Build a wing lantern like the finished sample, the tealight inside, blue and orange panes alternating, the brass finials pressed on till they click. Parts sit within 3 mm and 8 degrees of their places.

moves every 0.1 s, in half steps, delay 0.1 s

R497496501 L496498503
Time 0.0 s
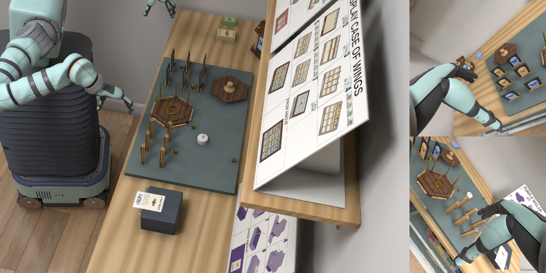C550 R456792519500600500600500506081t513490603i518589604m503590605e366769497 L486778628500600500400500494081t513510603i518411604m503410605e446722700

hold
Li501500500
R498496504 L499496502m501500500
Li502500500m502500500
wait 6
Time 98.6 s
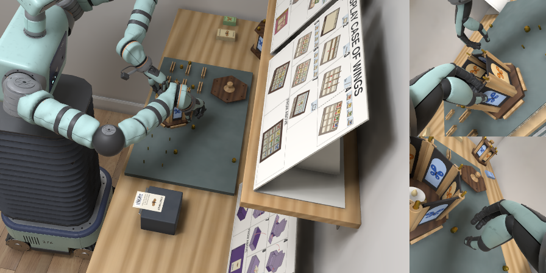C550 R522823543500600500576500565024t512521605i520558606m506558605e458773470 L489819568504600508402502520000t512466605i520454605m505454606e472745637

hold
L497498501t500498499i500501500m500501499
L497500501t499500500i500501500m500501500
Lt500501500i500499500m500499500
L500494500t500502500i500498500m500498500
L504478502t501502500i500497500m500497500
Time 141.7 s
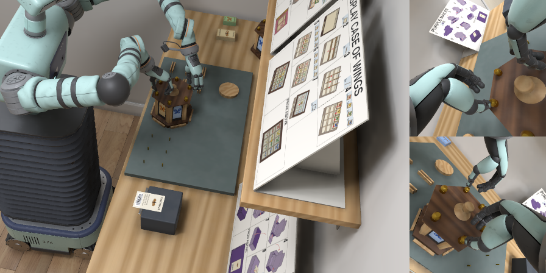C550 R493808559499600500599501483025t512520604i521558606m505558605e461744491 L521808567499600500443500582024t512479605i520443605m506443605e471750648

R498514499t500502500 L498512499
R500520500 L500518500
R503520499 L502520501
Rt501502501 Lt502500500
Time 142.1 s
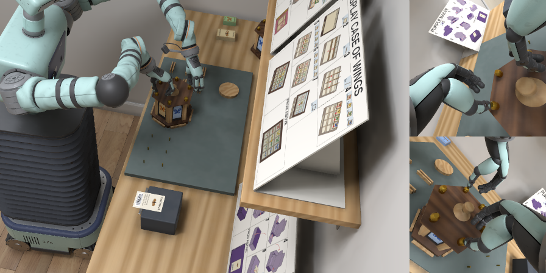C550 R492809559499600500599501483025t512520604i521558606m505558605e461745491 L520809567500600500443500582024t511479604i520443605m506443605e471751648

Lt503500500
Rt502502501
Lt504500501
Rt502503501 Lt504499501
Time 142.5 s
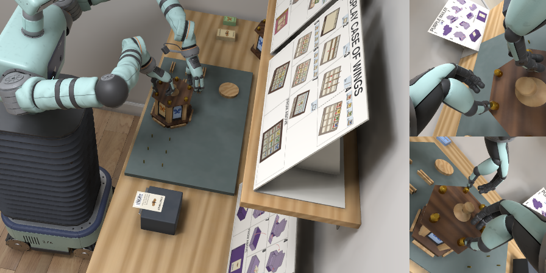C550 R492809559498600501599502483025t512520604i521558606m505558605e461745491 L521809567500600501443499582024t511479604i520443605m506443605e471751647

R501518498t502504500i499496500m500497500 L502514501t503499501i500503500m500503500
R498506499497500496500t501506500i499494500m500495500 L499504502t502496501i500505500m500505500
R494496499497500494500t501506500i500494500m500495500 L495492504t501496500i500505500m500505500
R480496503t501506500i500494500m500495500 L486494513496498498500t501495500i500505500m500505500
R469502508t500508500i500494500m500495500 L476500519t500495500i500505500m500505500
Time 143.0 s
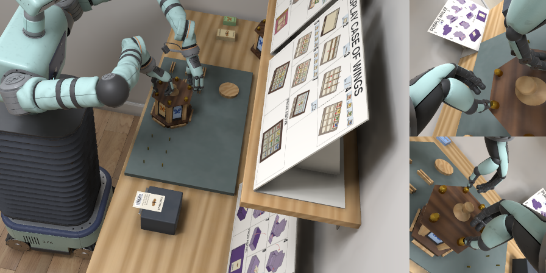C550 R492808559500600500599500483017t512523605i520552606m505553605e461743492 L520808568499600500442499582016t512476605i520448605m506447605e470750650

R469514508t500506500i500494500m500495500 L476510517t500496500i500505500m500505500
R479524505t501502501i500493500m500495500 L484520510t500497501i500505500m500506500
R490526502t502499502i500494500m500495500 L494516503t500501500i500506500m500506500
Rt502496503m500494500 Lm499501500
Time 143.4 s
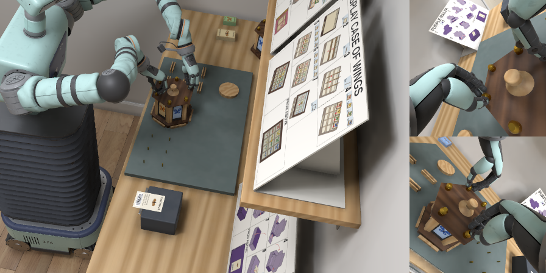C550 R487809561502600499599498483000t511540601i520545606m505548606e461742493 L517811571501600499442501581006t512471605i521453606m506452606e469751653

Rt502495503m500498499 Lt501498499i499500499m499503498
Rt502493502i499497499m500497498
Ri499497499
Lm500503499
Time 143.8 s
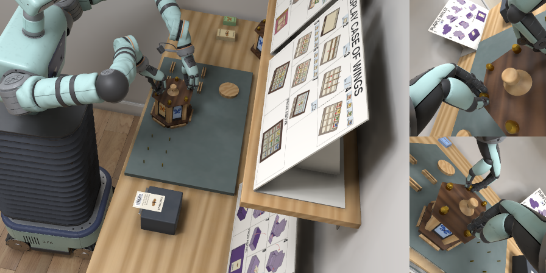C550 R487809561502600500599498483000t511541601i521543606m505548606e461743493 L517811571500600499442501581007t513472604i520453605m505451606e469751653

R500518500 L502496501t500498500
R500512500 L500492500
L500492500
R497512501t502494503
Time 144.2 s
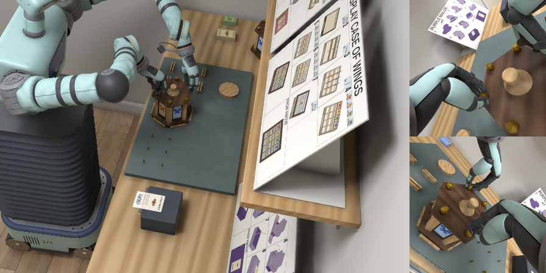C550 R488809561501600499599499483000t511539601i520542606m505547606e460742493 L517811571500600499442501581008t513473605i520452605m505451606e469751653

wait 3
Li500501500
L499500502
L502502501
hold
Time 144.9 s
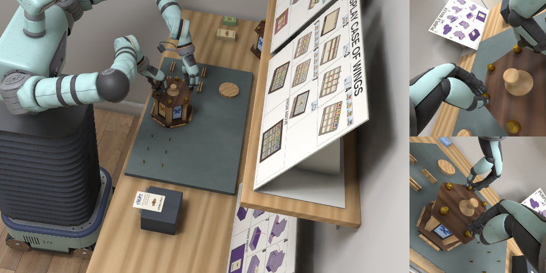C550 R487809561502600499599498483000t511539602i520542606m505547606e460742493 L517810571500600499442501581007t513472605i520453605m505452606e469751653

hold
L499502502m500501500
R498514499t502489503i500505501m500503500 Lt500499500
Rt502480503i501514501m500512500 L500502500t500501500i500499500m500499500
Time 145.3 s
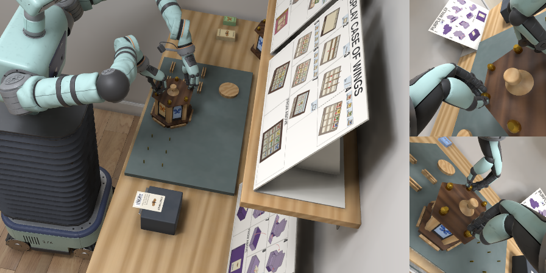C550 R487809561502600499599498483000t511540602i520542606m505547606e460742493 L517811571500600499442501581006t513472605i520453605m505453606e469751653

R498512499t502474503i500520500m500514500 L500498500t500502500m500499500
R497504496t502472504m500515500 L497482505t500503500i500497500m500498500e495486502
R492494489t502469504i499512499 L492462516t500503500i500497500m500497500
R488480462t502470502 L478434543t500505500i500493500m500493500
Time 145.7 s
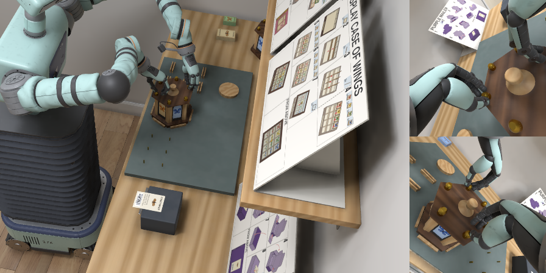C550 R488809560501600499599499483023t513526603i520561606m505563606e460741492 L517808572500600499442501581011t513474605i520451605m505451606e467748654

R490464432t500488500e477492427 L463418571t500509500i500489500m500488500
R491454412t499502500e465490407 L454432593502502501500t500512500i500486500m500485500
R491454401501502503500t499507501e454494397 L450460605t500509500
R493454397t500506500e442492398 L451480608
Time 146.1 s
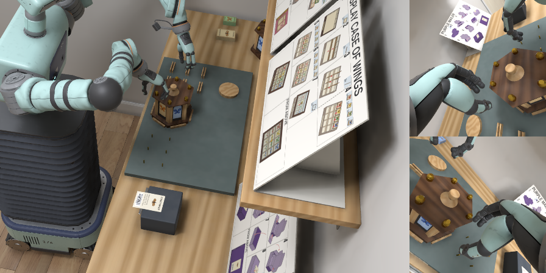C550 R487803547501600500599499483046t513507604i520566605m505565606e455739479 L511796586501600499442501582029t513482605i520440605m505440606e457744667

R492458401499500502500 L453492604
R492466424 L462498582
R494476450 L475498552
R499488472 L489500526
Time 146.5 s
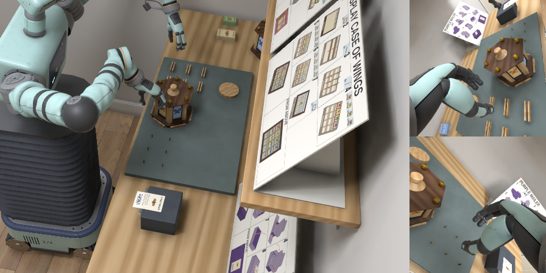C550 R485794528500600500599500483040t513513604i520566605m505566606e442738459 L501793607501600499442501582040t513487605i520435605m505434605e440745682

L496500507
hold
L498498499502500501500
L496496500
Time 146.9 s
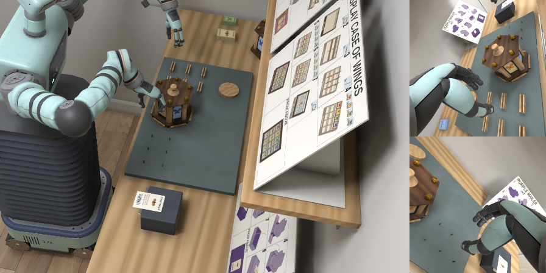C550 R485793524500600500599500483040t513513604i520566605m505566606e440738457 L500793611500600500443500582040t513487605i520435605m505434605e438746684

hold
hold
hold
hold
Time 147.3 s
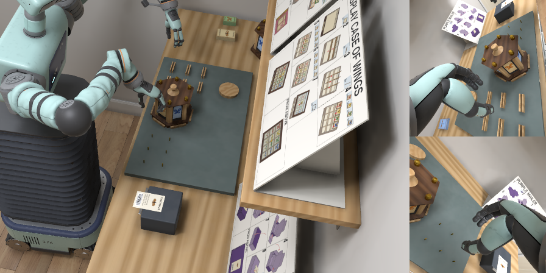C550 R485793524500600500599500483040t513513604i520566605m505566606e440738457 L500793611500600500443500582040t513487605i520435605m505434605e438745683

L499496497
hold
hold
hold
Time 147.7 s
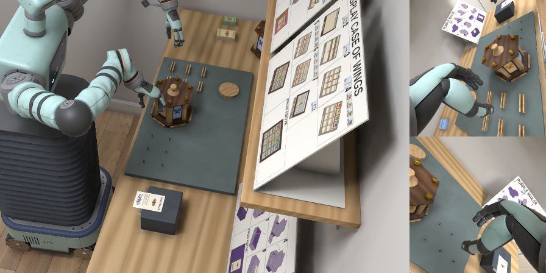C550 R485793524500600500599500483040t513513604i520566605m505566606e440738457 L500793610500600500443500582040t513487605i520435605m505434605e438745683

R498498499
hold
hold
hold
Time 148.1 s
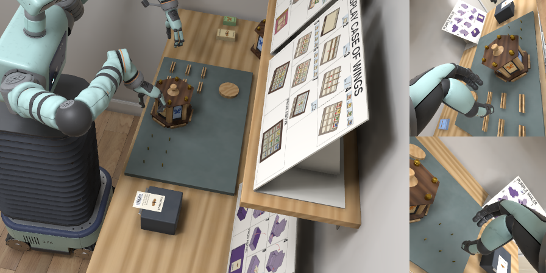C550 R485793524500600500599500483040t513513604i520566605m505566606e440738457 L500793611500600500443500582040t513487605i520435605m505434605e438745683

hold
hold
hold
hold
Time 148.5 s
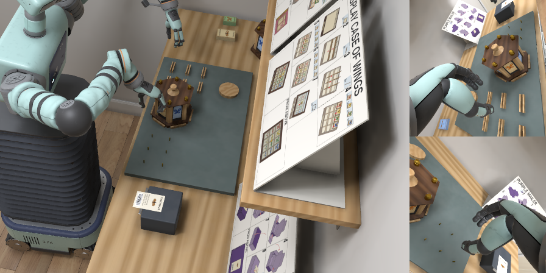C550 R485793524500600500599500483040t513513604i520566605m505566606e440738457 L500793611500600500443500582040t513487605i520435605m505434605e438745683

done
